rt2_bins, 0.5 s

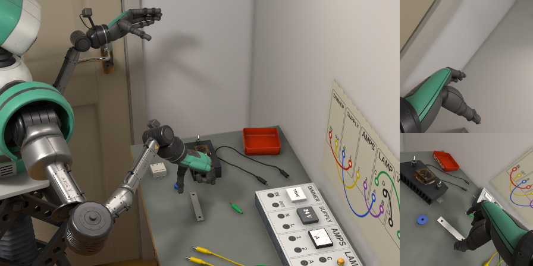R 421 -319 82, 1 -4 -100, 99 -17 2, 54, tips 16 -1 125, 16 93 126, 6 43 74, -10 41 66, -21 39 59. L 522 112 362, 74 -67 -8, -66 -70 -27, 96, tips 15 12 123, 21 -106 124, 4 -106 125, -13 -107 122, -28 -104 102. Camera -300 -1540 1242, 42 70 -57, 86 -51 0

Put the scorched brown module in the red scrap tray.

0 144 153 148 111 123 201 201 128 140 127 128 116 127 128 128 127 128 128 127 128 128 127 128 128 128 128 128 128 0 128 128 128 128 128 128 128 128 128 128 128 128 128 128 128
